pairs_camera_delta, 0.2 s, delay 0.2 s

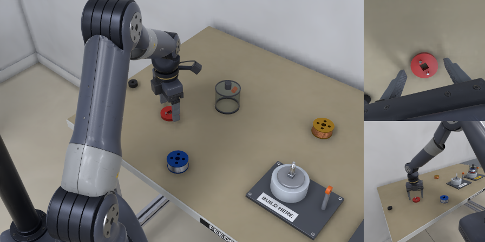R -36 -39 1293, 4 72 70, 43 62 -66, 80. Base. Camera 891, -4 -72 -69

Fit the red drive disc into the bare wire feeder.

position x=+1 y=+10 z=+10 | base forward=+0 left=+0 turn_left=+0.0
